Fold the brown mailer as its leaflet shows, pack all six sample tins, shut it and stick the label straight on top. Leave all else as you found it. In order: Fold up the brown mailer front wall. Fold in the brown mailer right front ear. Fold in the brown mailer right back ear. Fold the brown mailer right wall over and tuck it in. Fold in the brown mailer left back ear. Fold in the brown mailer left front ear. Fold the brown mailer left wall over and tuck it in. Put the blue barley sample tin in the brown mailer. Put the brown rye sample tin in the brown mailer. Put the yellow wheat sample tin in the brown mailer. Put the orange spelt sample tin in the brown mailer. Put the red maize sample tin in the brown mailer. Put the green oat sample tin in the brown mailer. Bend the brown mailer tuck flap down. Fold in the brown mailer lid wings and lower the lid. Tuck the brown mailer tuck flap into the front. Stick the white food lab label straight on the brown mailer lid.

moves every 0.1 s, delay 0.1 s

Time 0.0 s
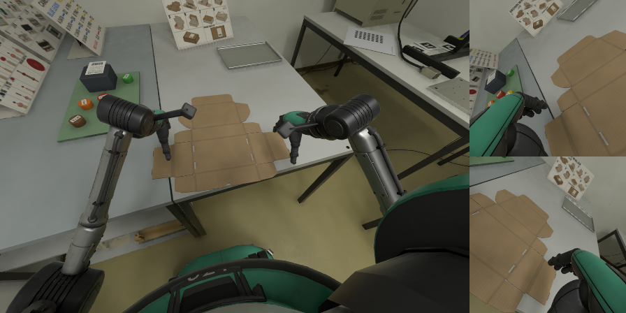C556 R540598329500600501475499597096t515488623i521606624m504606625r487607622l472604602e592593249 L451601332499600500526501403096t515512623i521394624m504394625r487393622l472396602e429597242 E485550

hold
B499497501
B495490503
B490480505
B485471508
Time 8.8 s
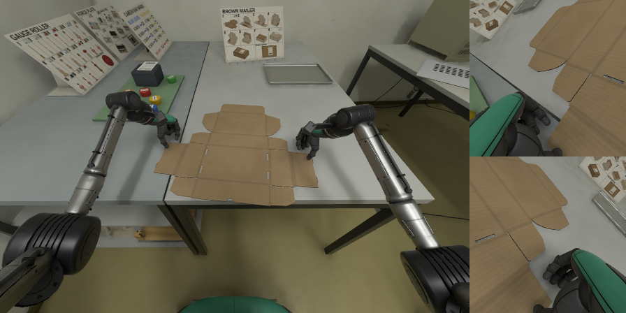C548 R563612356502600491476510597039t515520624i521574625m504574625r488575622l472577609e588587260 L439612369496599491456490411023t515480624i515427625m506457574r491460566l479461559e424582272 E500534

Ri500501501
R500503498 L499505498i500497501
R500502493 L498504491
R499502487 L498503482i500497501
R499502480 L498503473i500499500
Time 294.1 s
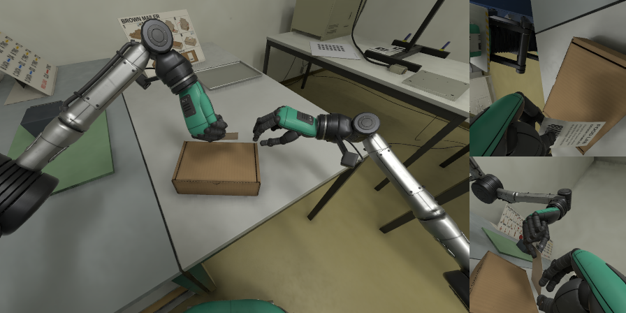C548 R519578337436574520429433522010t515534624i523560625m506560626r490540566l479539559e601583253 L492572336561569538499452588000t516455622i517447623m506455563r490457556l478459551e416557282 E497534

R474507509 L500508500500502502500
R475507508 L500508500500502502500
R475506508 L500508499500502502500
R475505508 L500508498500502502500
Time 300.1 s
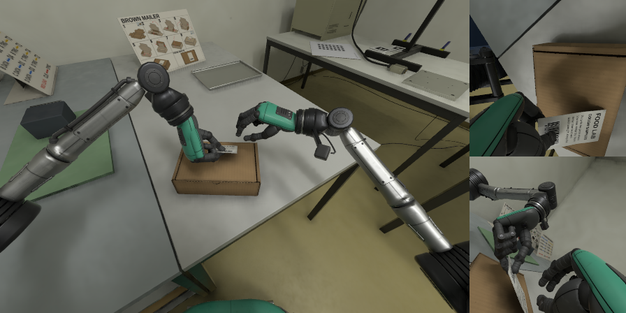C548 R509578342436574520429433522011t515534624i523559626m506560626r490540566l479539559e594584260 L491583330576556533525427564000t517456622i517447624m506455563r490457556l478459551e408564274 E497534

L499511492508500500500
L499506494
L500502498502500500500
hold
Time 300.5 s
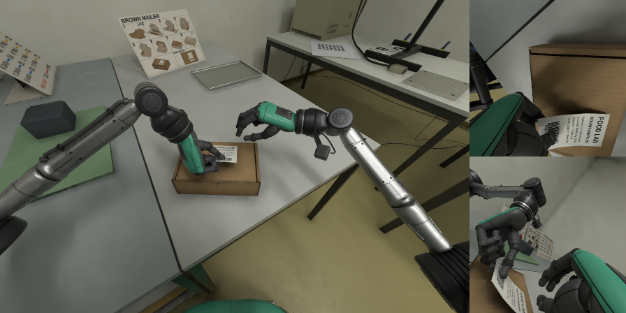C548 R509578342436574520429433522011t515534624i523559626m506560626r490540566l479539559e594584260 L491587327576552539525421556000t517456622i517447624m506455563r490457556l478459551e404567269 E497534

hold
R487502504
R475504508
R469505510
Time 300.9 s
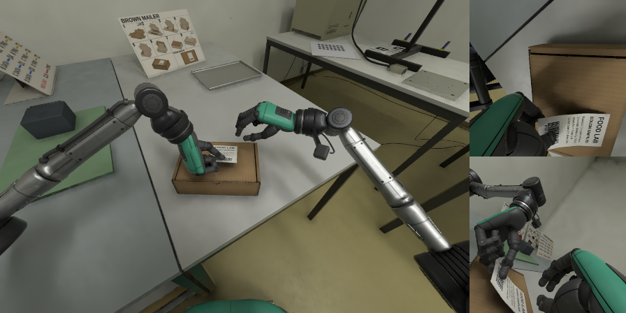C548 R507578343436574520429433523011t515534624i523559626m506560626r490540566l479539559e593584261 L491587327576552539525421556000t517456622i517447624m506455563r490457556l478459551e403567269 E497534

R471506510
R477509508
R485513505 L500500499
R492515502
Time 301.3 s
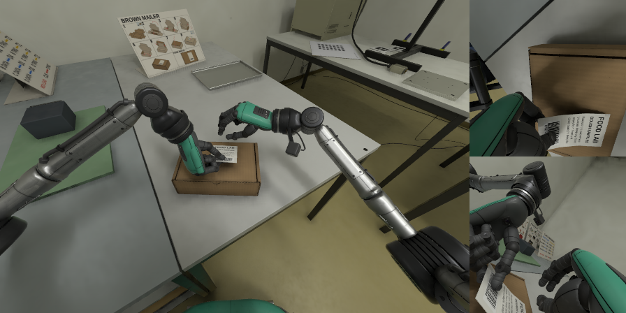C548 R495582347436574519429433523011t515534624i523559626m506560626r490540566l479539559e585585266 L491587327576552539525421556000t517456622i517447624m506455563r490457556l478459551e404567269 E497534

R497516500
R500514499
R500512500
R500510500 Lt500470483
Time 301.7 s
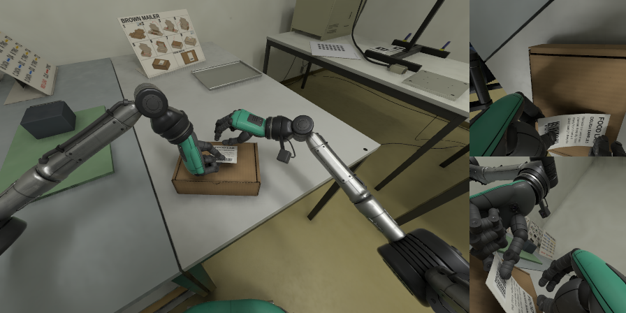C548 R493588348436574520429433523011t515534624i523559626m506560626r490540566l479539559e582587265 L491587327576552539525421556000t517456622i517447624m506455563r490457556l478459551e404567269 E497534

R500508500
R500507499
R500507499
hold
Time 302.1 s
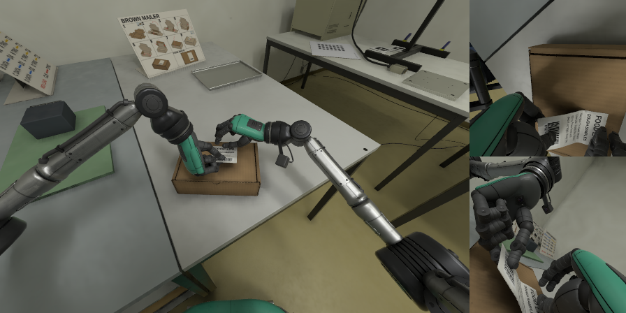C548 R493592348436574520429433523009t515536624i523559626m506560626r490540566l479539559e582588264 L491588327576552539525421556000t516456622i517447624m506455563r490457556l478459551e404567269 E497534

R500504500t500496502
hold
Rt499493503
Lt500477488i506530482
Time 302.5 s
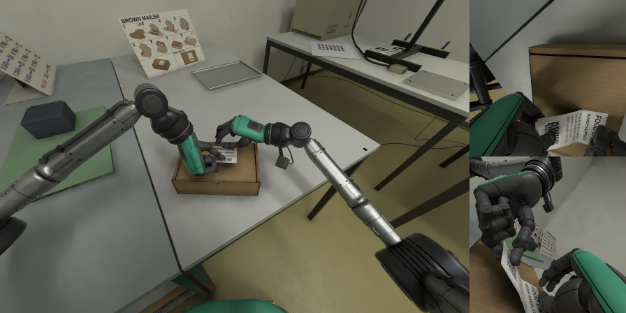C548 R493592348436574520429433523005t516539623i523559626m506560626r490540566l479539559e582589264 L491588327576552539525421556000t516456622i517447624m506455563r490457556l478459551e403567269 E497534

Rt499491503 Lt500492497i502511496
Rt498490502 Lt500501500i500499500
Rt498489502 L500499500t500501500i500499500
Rt498488502 Lt499502500i499498500
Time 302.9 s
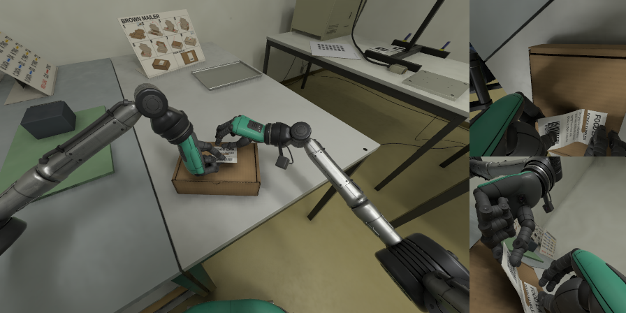C548 R493592348436574520429433523005t516539624i523559626m506560626r490540566l479539559e582589264 L491588327576552539525421556000t517457622i517446624m506455563r490457556l478459551e403567269 E497534

Rt498487502 Lt499502500i499498500
Rt498487502 Lt499508501i499494500m500500502r500501501l500501501
Rt498486502 Lt499511501i499489500m500501505r500500503l501502503
Lt499511501i499488500m500501504r500501504l501502505
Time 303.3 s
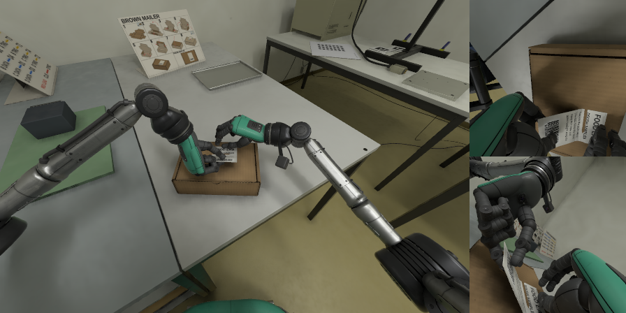C548 R493592348436574520430433523007t516538624i523559626m506560626r490540566l479539559e582589264 L491587327576552539525421556000t516460623i516443624m506455563r490457556l478459551e404567269 E497534

Rt498485503 Lt499507501i499489500m500501507r500503505
L499499498t500504501i499492501r500502506e497497499
Rt497485503 L500499493500498500500m500500505l500500502e494498497
Rt497484503 L500499487500496500500r500499503
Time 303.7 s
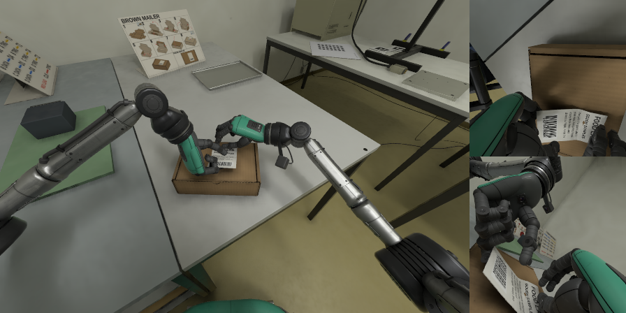C548 R493592348436574520430433523008t516537624i523559626m506560626r490540566l479539559e581589264 L491588327576552539525421556012t515471624i515430625m506457571r490460562l478461556e403566269 E497534

L499499483499495500500i499500500m500500502r500500502l501500502
Rt495484503 L499498482499495500500i499501500l501500502
Rt495484502 L499499484500495500500i500505500m500500501
Rt495484502 L497499485500495500500i500506500l500500502
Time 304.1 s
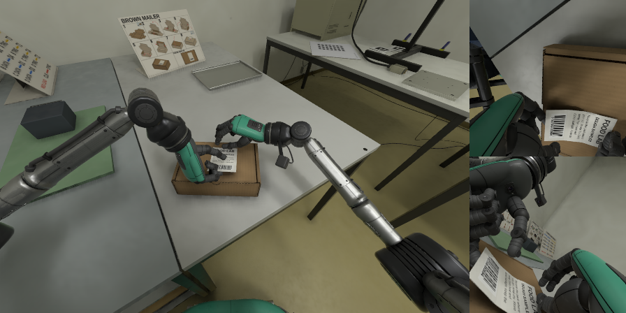C548 R493592348436574520430433523009t516536624i523559626m506560626r490540566l479539559e582589265 L491587321573552544521421557014t515472624i515428625m506457573r490460565l479461558e400567267 E497534

L484494486500490500500l500500501
Rt495483502 L471488486499485500500i500503500
Rt494483502 L461483488499482500500
Rt494483502 L458482492500481500500
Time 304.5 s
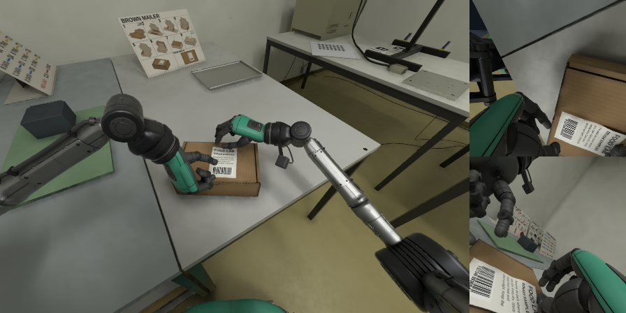C548 R493592348435574520430433523009t516536624i523559626m506560626r490540566l479539559e581589264 L484584315566552554513421560011t515472624i515434626m506457574r490460566l479461560e393565260 E497534

L457483496500480500500
L458484498499480500500
Rt494483503 L461485501499481500500
L464486504500481500500
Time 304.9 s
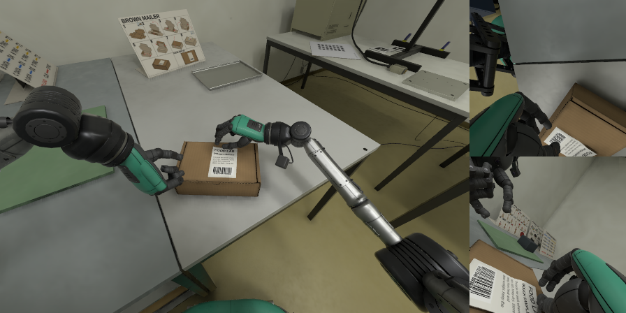C548 R493592348435574520430433523009t516535624i523559626m506560626r490540566l479539559e582589265 L466577313548552571495421561011t515472624i515434626m506457574r490460566l479461560e381557247 E497534

L466487505500480500500
Rt494482502 L467488505500480500500
L468488504500480500500
L471489503500482500500
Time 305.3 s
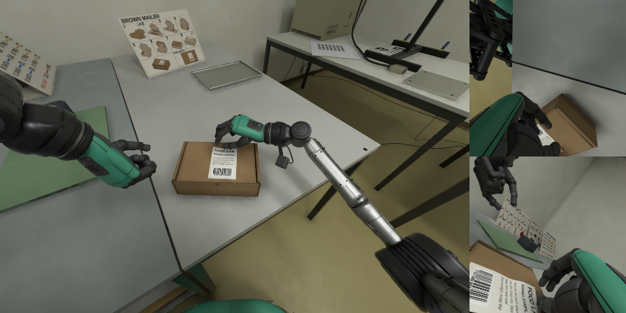C548 R493592348435574520430432523010t515534625i523559626m506560626r490540566l479539559e582589265 L450571315526551582478421557011t515472624i515434626m506457574r490460566l479461560e376548238 E497534

L482494501500489500500
R501506501500500499500 L493498501
L499500501500499501500
Rt495484501
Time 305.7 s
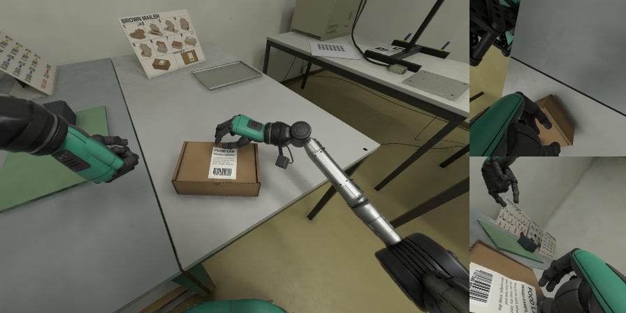C548 R493592348436574520430433522010t515534625i523559626m506560626r490540566l479539559e582589265 L441568315512551585468421552011t515472624i515434626m506457574r490460566l479461560e373542233 E497534

hold
hold
hold
Rt496484502 L501500501
Rt496485502 L501501502
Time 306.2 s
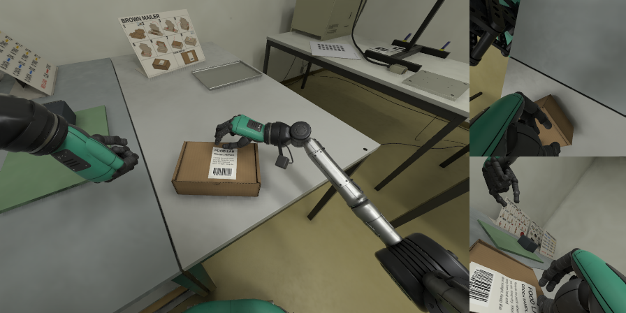C548 R493592348436574520430433522010t515534624i523559626m506560626r490540566l479539559e582589265 L441568315511551585469420552011t515472624i515434626m506457574r490460566l479461560e374542233 E497534

hold
hold
hold
R503501500t496486503
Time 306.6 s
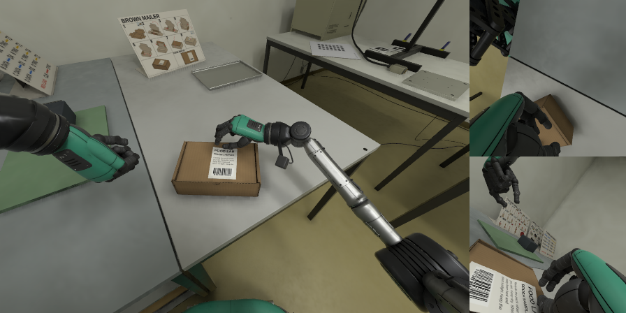C548 R493592348436574520430433522010t515534624i523559626m506560626r490540566l479539559e582589264 L441569315511551585469420552011t515472624i515434626m506457574r490460566l479461560e374543233 E497534

R504497499
R504496497t497487502e508496499
R503498494t499490501
R502501493t500493501
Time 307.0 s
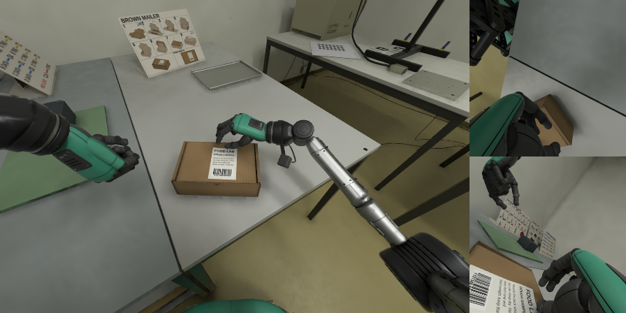C548 R494590347436574520429433523017t512528626i523559626m506560626r490540566l479539559e583588264 L441569315511551585469421552011t515472624i515434626m506457574r490460566l479461560e374543233 E497534

R501505494t501497501
R500508496t502499501
R499509498t504499500
Rt505497501
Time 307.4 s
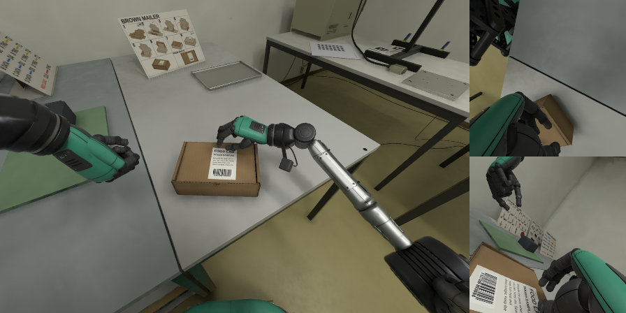C548 R495591345436574520429433522013t511531625i523559626m506560626r490540566l479539559e585588263 L441569315511551585469420552011t515472624i515434626m506457574r490460566l479461560e373543233 E497534

R498506499t505496501
Rt504495501
Rt504494501
Rt504494501
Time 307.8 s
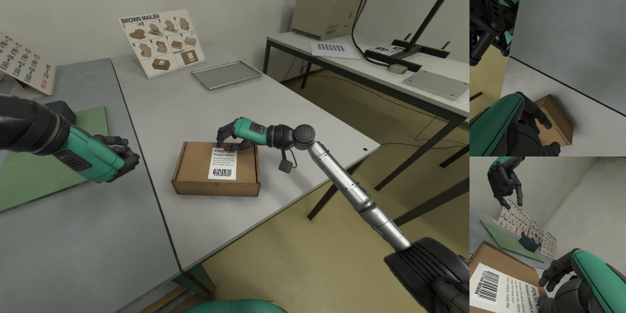C548 R495592345436574520429433522009t514535624i523559626m506560626r490540566l479539559e585588262 L441569315511551585469421552011t515472624i515434626m506457574r490460566l479461560e374543233 E497534

R499503494t504493501
R499504489
R499504483
R499503479
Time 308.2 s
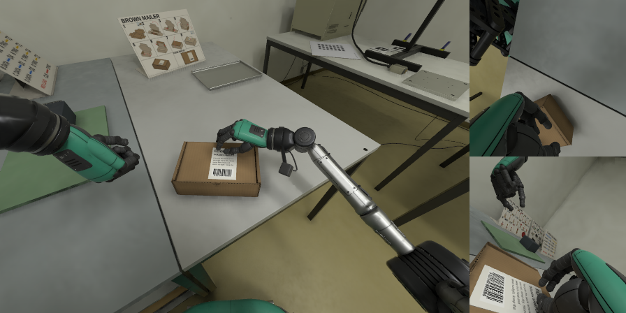C548 R494592342436574520429433522009t516536623i523559626m506560626r490540566l479539559e586589261 L441569315511551585469421552011t515472624i515434626m506457574r490460566l479461560e374543233 E497534

R499503477
R500504477t501492502
R499504476t500492502
R499504475
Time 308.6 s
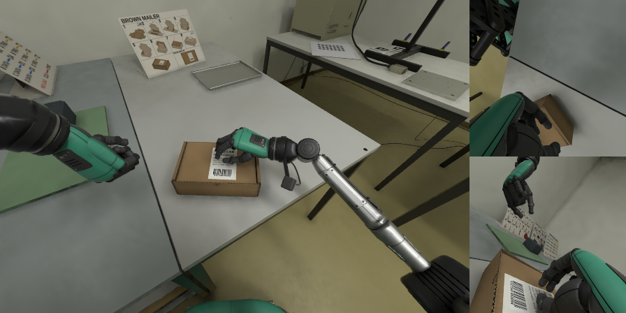C548 R494593333436574520429433522009t517536623i523559626m506560626r490540566l479539559e590590255 L441569315511551585469421552011t515472624i515434626m506457574r490460566l479461560e374543233 E497534

R499504475
R498504477t500492503
R491503483t500491503
R484503490
